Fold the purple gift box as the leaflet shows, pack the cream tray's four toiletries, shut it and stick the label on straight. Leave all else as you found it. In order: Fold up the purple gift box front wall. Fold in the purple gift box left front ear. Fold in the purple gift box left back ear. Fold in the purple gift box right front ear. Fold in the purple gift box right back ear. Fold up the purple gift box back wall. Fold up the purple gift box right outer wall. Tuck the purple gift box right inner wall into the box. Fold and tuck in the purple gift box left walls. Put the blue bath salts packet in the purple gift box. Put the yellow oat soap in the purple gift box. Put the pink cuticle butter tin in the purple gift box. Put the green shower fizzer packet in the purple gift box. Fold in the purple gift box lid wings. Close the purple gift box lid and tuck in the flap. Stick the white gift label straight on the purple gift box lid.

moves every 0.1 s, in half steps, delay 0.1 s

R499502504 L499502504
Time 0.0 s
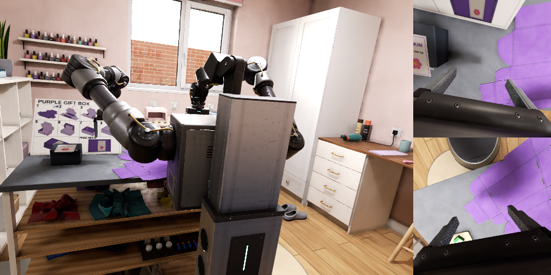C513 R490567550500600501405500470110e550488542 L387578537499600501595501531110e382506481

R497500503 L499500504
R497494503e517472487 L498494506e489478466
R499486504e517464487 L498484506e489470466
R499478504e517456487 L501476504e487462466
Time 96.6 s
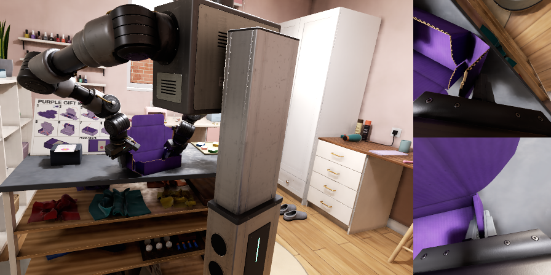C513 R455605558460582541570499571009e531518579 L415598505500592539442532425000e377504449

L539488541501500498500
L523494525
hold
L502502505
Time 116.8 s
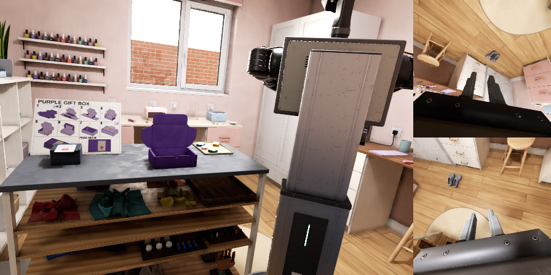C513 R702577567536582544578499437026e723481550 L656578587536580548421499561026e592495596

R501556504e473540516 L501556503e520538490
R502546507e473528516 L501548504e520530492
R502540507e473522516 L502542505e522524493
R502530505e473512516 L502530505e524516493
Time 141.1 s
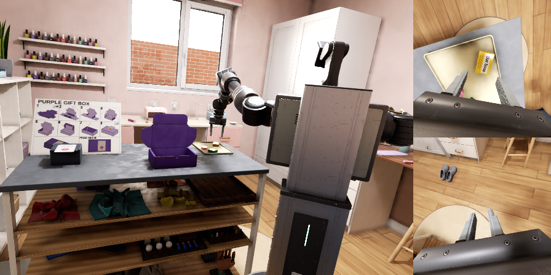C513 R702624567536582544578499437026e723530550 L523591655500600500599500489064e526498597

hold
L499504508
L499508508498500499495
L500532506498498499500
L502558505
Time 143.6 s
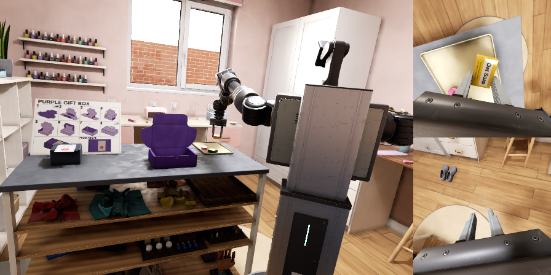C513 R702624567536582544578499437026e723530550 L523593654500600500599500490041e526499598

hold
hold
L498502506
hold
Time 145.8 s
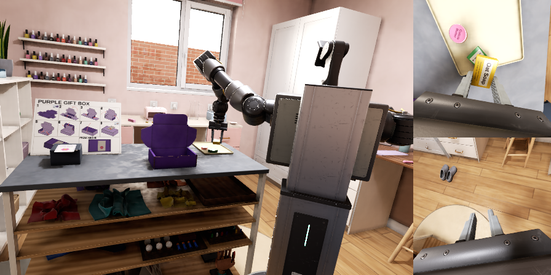C513 R702624567536582544578499437026e723530550 L521591605500600501599500488041e496482572

L495500399
L488500401498498499500e438486400
L479498404500492500500
L457498417502482501500
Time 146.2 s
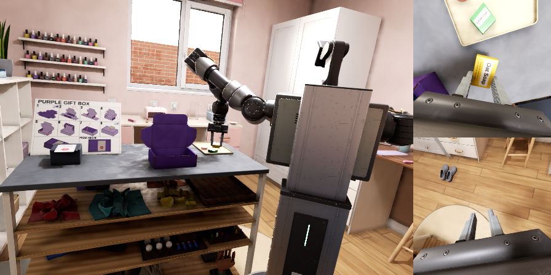C513 R702625567536582544578499437026e723530550 L519590583500600500599500488041e485481559

L438500436502472501500e473452378
L427500455502464501500e494438385
R504508506 L419496472503462503500e494450385
L414496478504464501500e487468381
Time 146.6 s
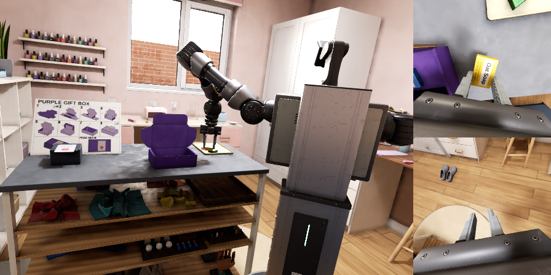C513 R702624567536582544578499437026e723530550 L506590567500600502600500506041e479476542

L404500479504468501500
L395502478503472503500
L396504476501478503500
L407516480501482503500
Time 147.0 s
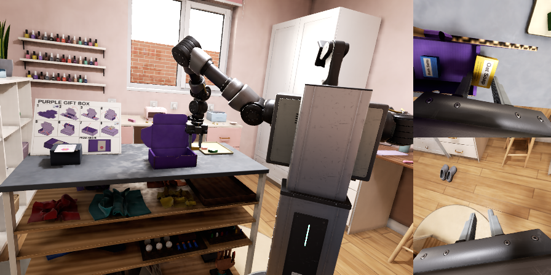C513 R702625567536582544578499437026e723530550 L487589562499600505595500530041e476474525

L419532484501486503500
L450558493
L479576499499498502500
L497572503
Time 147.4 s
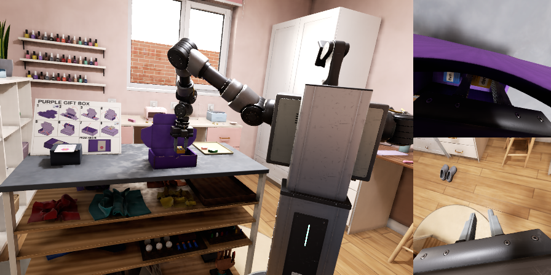C513 R702625567536582544578499437026e723530550 L470596557498600506592499540041e472479520

L502550505
L503524503
L501508503
hold
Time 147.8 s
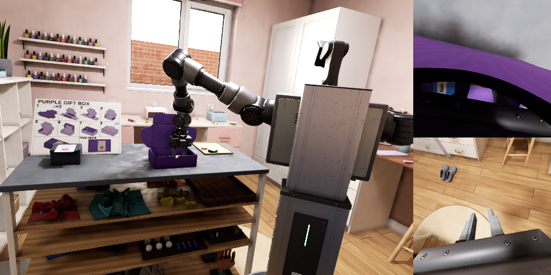C513 R702625567536582544578499437026e723530550 L470607558497600506592500540041e467487523

hold
L501502504500500500514
L501502504500500500510
hold
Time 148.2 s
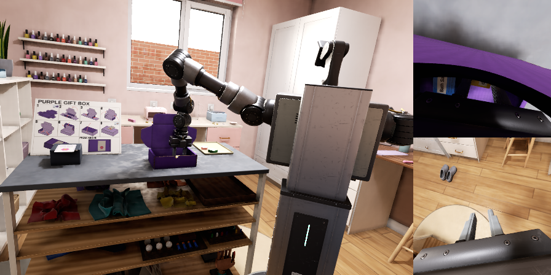C513 R702625567536582544578499437026e723530550 L470607557497600506592500540045e467487523

hold
hold
hold
L501494503
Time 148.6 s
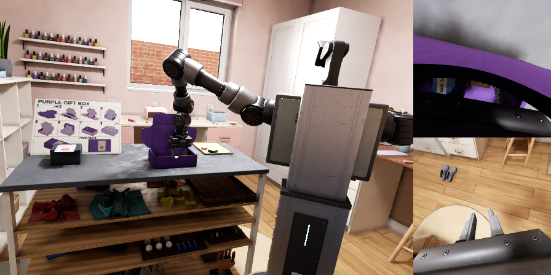C513 R702625567536582544578499437026e723530550 L470607557497600506592500540051e467487523

L501458504
L502418505
L517406506500502500500
L535418510498506499500
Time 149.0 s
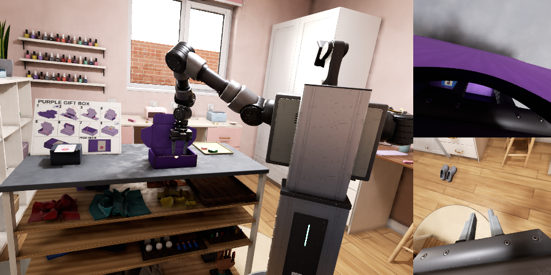C513 R702625567536582544578499437026e723530550 L470595558497600506592500540051e471480520

L563454520497512501500
L589488529497516501503
L603506532496520499500
L605508533496526499505
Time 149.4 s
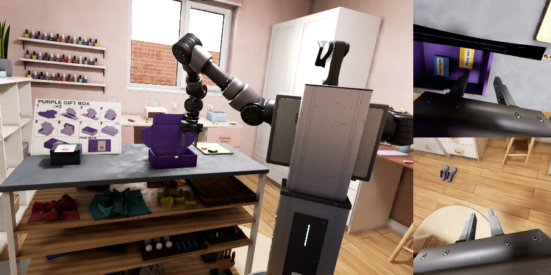C513 R702625567536582544578499437026e723530550 L485587561497600506595501531054e477472522

L603510532494534498500
L602512536494542498505e518498553
L597512549494546500500e524500564
L583510565496546501500e527504562
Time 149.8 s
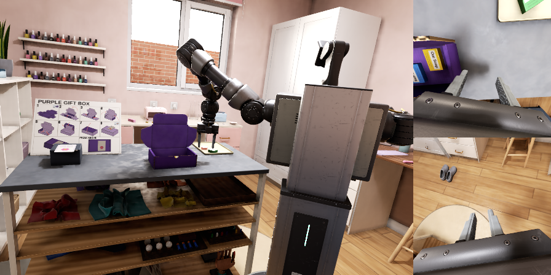C513 R702624567536582544578499437026e723530550 L507589568499600502600500506064e479474539

L551510586496540499500e521504543
L515508601498532499500
L490504607500524500500
L479504609500518500503
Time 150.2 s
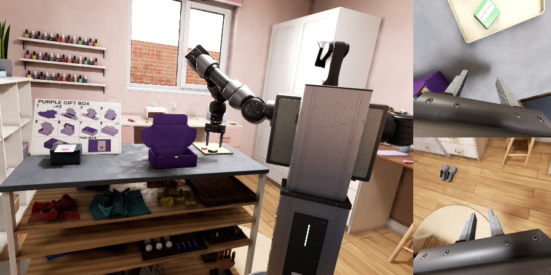C513 R702625567536582544578499437026e723530550 L515590588500600499597500477064e488479561

L474504610501516498500
L472504609502516501500
L472502609502516501500
L473502607502516501500
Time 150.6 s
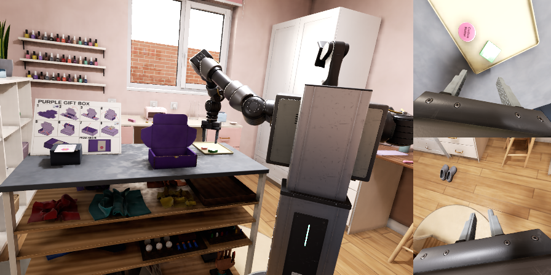C513 R702625567536582544578499437026e723530550 L510591608500600499594500466067e492482568

L472504605502516501500e521500520
L475504595502514501500
L483502566502508501500
L491502533
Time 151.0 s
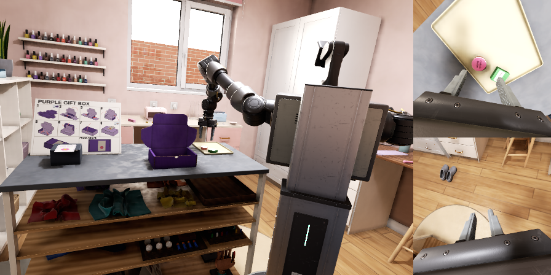C513 R702625567536582544578499437026e723530550 L505591628500600499590499456067e502486580

hold
hold
hold
hold
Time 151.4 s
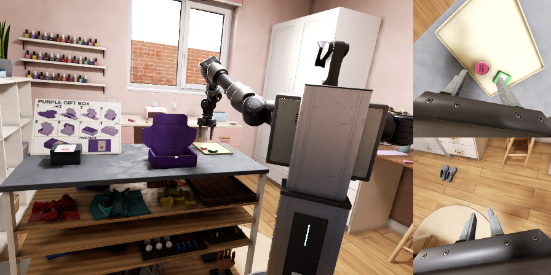C513 R702625567536582544578499437026e723530550 L504591629500600500590500456067e503487581

hold
L496532505499502502493
L496562505
L495572507
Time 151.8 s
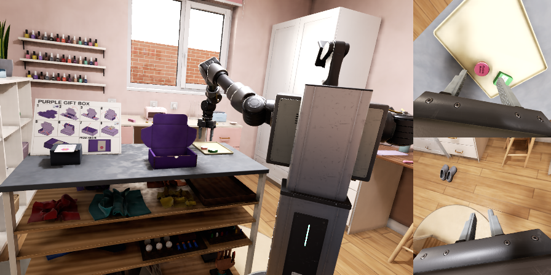C513 R702625566536582544578499437026e723530550 L504597629499600500589500455060e503491584

L495560507
L498542506
L499526504
L499514504
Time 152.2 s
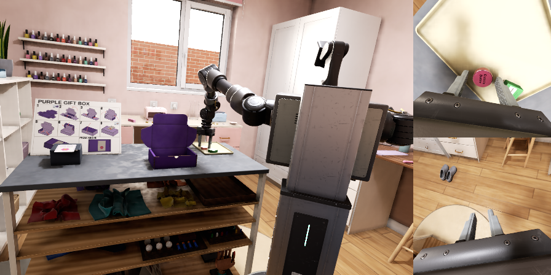C513 R702625567536582544578499437026e723530550 L503606630500600499589500455060e503496586

hold
hold
L499502504500500500472
hold
hold
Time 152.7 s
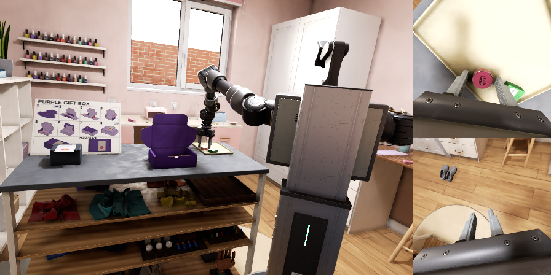C513 R702625567536582544578499437026e723530550 L503607629500600500589500455060e503497586

hold
hold
hold
L498498506
L498474506
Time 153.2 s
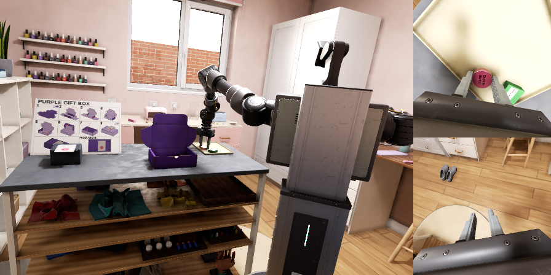C513 R702625567536582544578499437026e723530550 L503607629500600500589500455042e503497586

L500446506
L501434504
L499440504
L498464506
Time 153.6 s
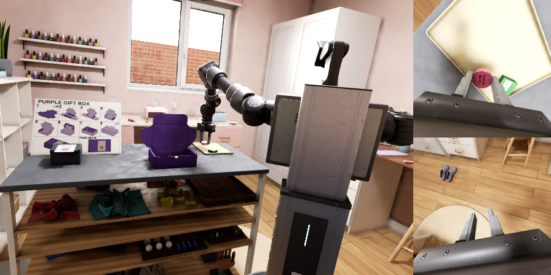C513 R702625567536582544578499437026e723530550 L503598630500600500589500455042e502491583

L498486506
hold
hold
hold
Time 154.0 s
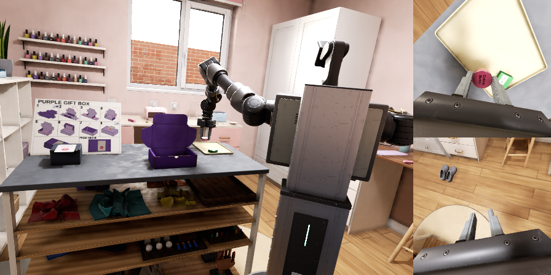C513 R702625567536582544578499437026e723530550 L503592630500600500589500455042e503488582

hold
hold
L514500465500484500500e456464444
L528496421500468500500e436456418
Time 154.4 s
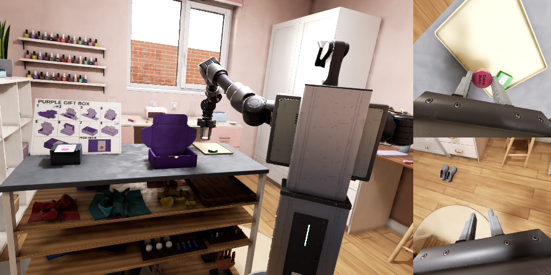C513 R702625567536582544578499437026e723530550 L504592629500600500590500456042e503488582

L535492400500460500500e427460407
L535494400498460499500e430470410
L534498404498462499500e435476414
L533500401498464499500e439480413
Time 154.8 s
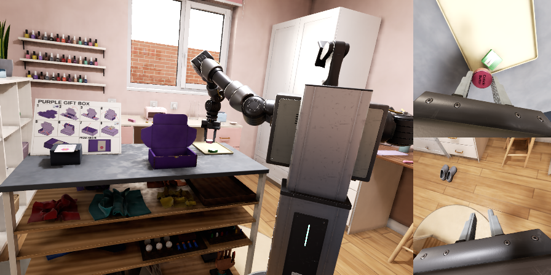C513 R702624566536582544578499437026e723530550 L511591607500600500598500483042e494483571

L526502397498468499500e444482412
L516506393498472499500
L500506398499476502500
L479506402499476502500
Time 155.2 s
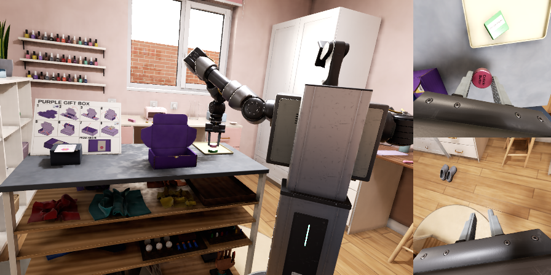C513 R702625567536582544578499437026e723530550 L515591584500600500600500505042e485481560

L453502418500476500500
L429496431500474500500e462464360
L413492440502474501500e481452354
L407492446501476503500
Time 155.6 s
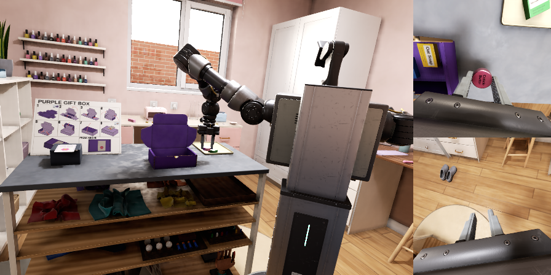C513 R702624567536582544578499437026e723530550 L503590567500600501597499524042e476480541

L408496449501480503500
L408500447501486503500
L413512446501488503500
L424530450499490502500
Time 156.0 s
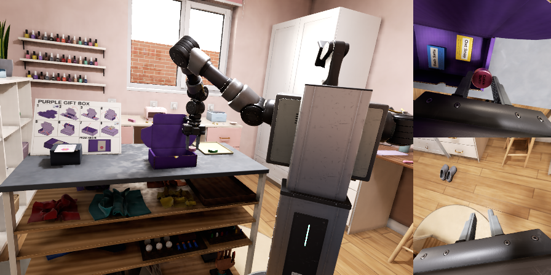C513 R702625567536582544578499437026e723530550 L482590553499600503593499538042e474475516

L451558470
L479576493
L495572502
L499554504
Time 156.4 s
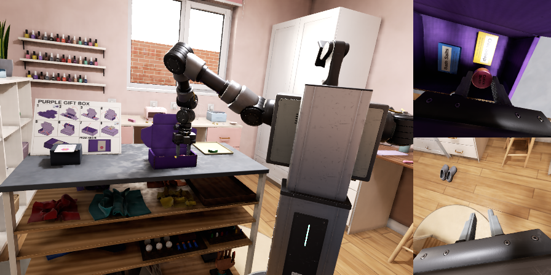C513 R702625567536582544578499437026e723530550 L475602548499600503592500540042e470482515

L501528503
hold
hold
L501502504
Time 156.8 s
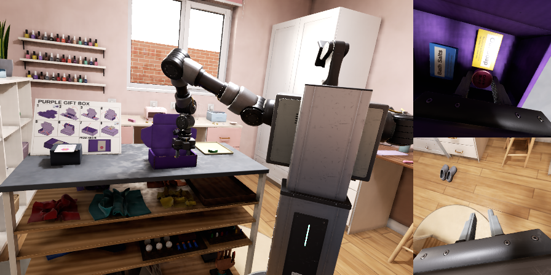C513 R702625567536582544578499437026e723530550 L475607548499600503592500540042e467488518

L501502504500500500515
L501502503500500500509
L501502503
hold
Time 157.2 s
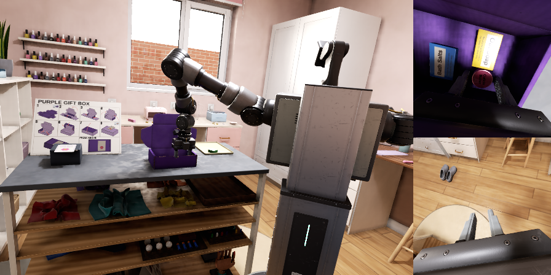C513 R702625567536582544578499437026e723530550 L475607548499600503592500540055e467488518

L501494504
L501458504
L502420505
L513406511
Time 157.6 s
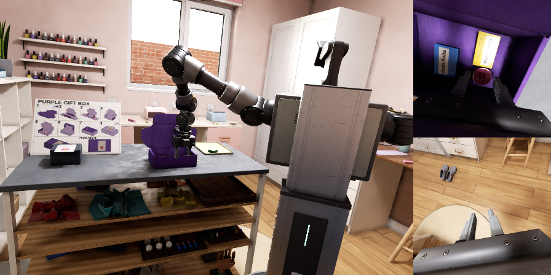C513 R702625567536582544578499437026e723530550 L475599548499600503592500540051e470480515

L529416521500504500500
L554452540498506499500
L576488556498508499503
L586508564496512499500
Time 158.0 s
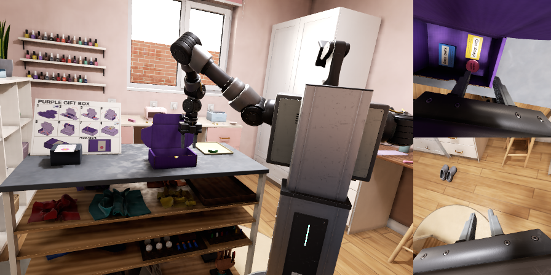C513 R702625566536582544578500437026e723530550 L484587553499600503593500537051e476472515

L589512565498516499509
L591514560497520501500
L592516558497524501506
L588518565498530499500
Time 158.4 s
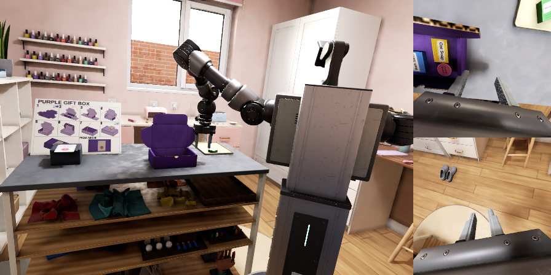C513 R702625567536582544578499437026e723530550 L502589566499600501597501526065e476476534

L580516573498534499500
L565510586498538499500e531500557
L551502596498542499500
L533498605500546500500
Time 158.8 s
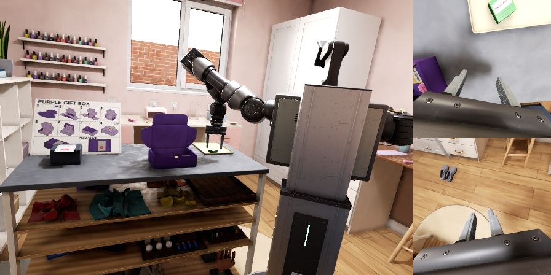C513 R702625567536582544578499437026e723530550 L519592584500600499600500496066e486482561

L516498605503548499500
L500500602501552498500
L486500595500554500500
L478502586502554501500
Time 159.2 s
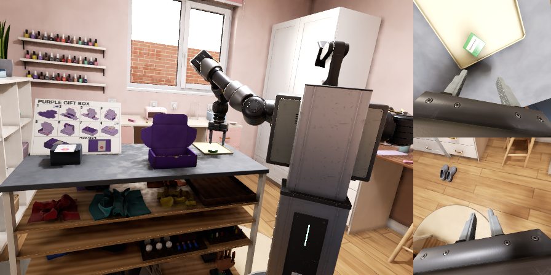C513 R702625567536582544578499437026e723530550 L520591602500600499593500463066e493482569

L477502572503548499500
L482502547502532501500
L490502522502514501500
L497502509
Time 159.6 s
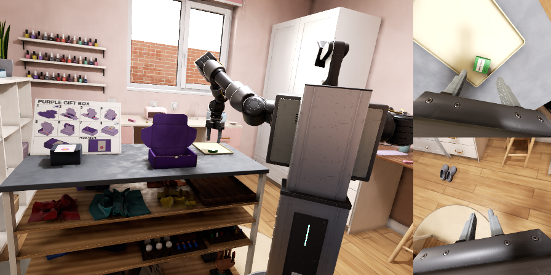C513 R702625567536582544578499437026e723530550 L516591614500600500578500437066e498483575

hold
hold
hold
hold
L504534508497500501489
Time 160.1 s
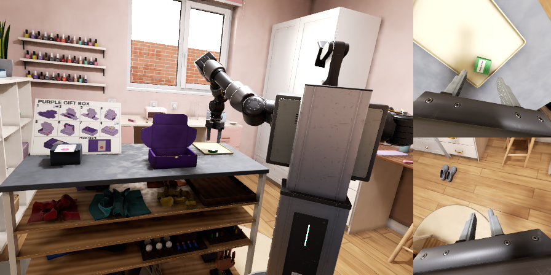C513 R702625567536582544578499437026e723530550 L516591615500600500578500437066e498483575

L507564511
L505572510
L499560508
L499542504
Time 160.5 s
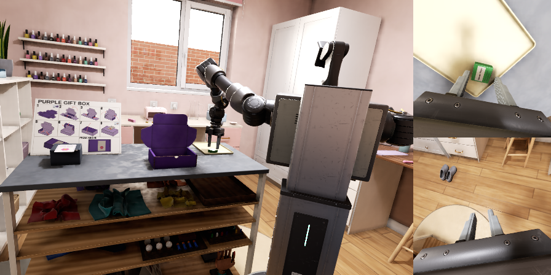C513 R702625567536582544578499437026e723530550 L517604616500600499578499437055e500492582

L499526502
L501514504
hold
hold
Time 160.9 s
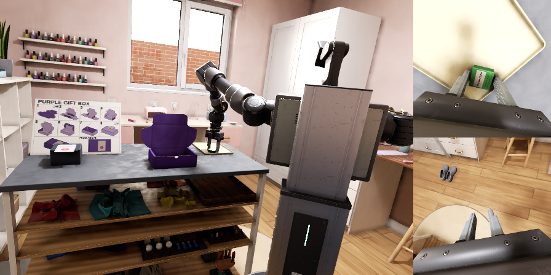C513 R702625567536582544578499437026e723530550 L517608615500600499578500437055e500494583

L499502504500500500478
hold
hold
hold
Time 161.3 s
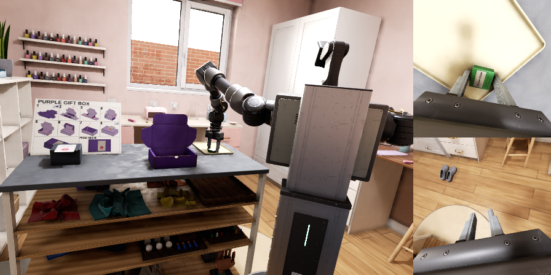C513 R702625567536582544578499437026e723530550 L517607615500600499578500437046e500494583

hold
hold
L498498506e476476471
L498474506
L499446504
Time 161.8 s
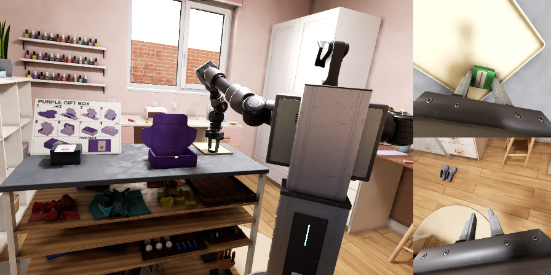C513 R702625567536582544578499437026e723530550 L517607615500600499578499437043e500493583

L501436503
L501440504
L498464506
L498486506
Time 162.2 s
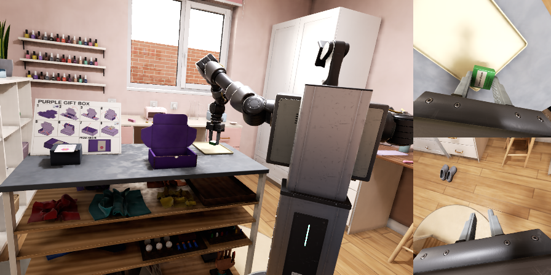C513 R702625567536582544578499437026e723530550 L517593616500600500578500437043e500485578

hold
hold
hold
hold
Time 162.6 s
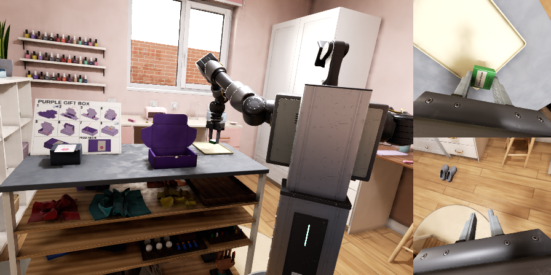C513 R702625567536582544578499437026e723530550 L517593615500600499578499437043e500484577

hold
L498500480502484501500
L496496456502470501500
L497494442500462500500
L495496441498462499500
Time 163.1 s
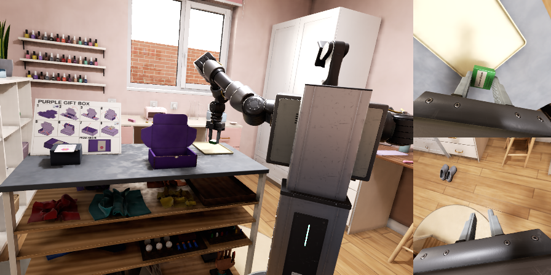C513 R702625567536582544578499437026e723530550 L517592611500600500584500446043e496484574

L497498437498462499500e446486426
L499500432499462502500
L501502418499464502500
L500506404500468500500
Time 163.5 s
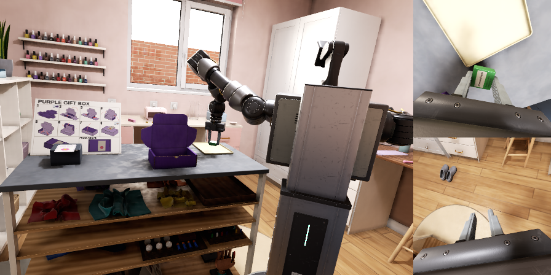C513 R702625567536582544578499437026e723530550 L516591594499600501597501475043e486482562

L488506401500470500500
L473506408502470501500e448482388
L454500427504468501500
L437496444504464501500
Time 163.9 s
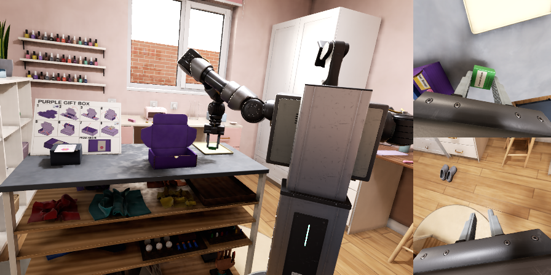C513 R702625567536582544578499437026e723530550 L513591575500600502600500495043e479483551

L422492456506464502500
L411492463508466503500
L402494470509472503500
L396496476511478504500
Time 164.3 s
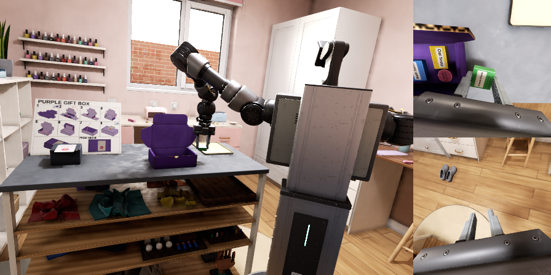C513 R702625567536582544578499437026e723530550 L497590564498600506598500521043e474478530

L392496481511484504500
L391498485513488507500
L390498487513492507500
L392502488513492507500
